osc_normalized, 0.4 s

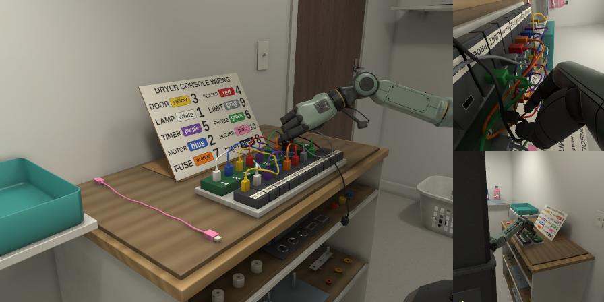R 471 -588 948, 5 -75 -66, 100 -2 9, 9, tips 21 37 148, 21 77 150, 8 53 88, -13 49 78. Base. Camera 1408 -30 1267, -72 -62 -32, -65 76 0

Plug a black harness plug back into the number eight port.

[-0.003, 0.074, 0.102, -0.044, -0.030, 0.007, 0.66, 0.000, -0.011, 0.002, 0.001, -0.014, 0.005, 0.000, 0.000, 0.000, 0.000, 0.000, 0.000, 0.000, 0.000, 0.000]
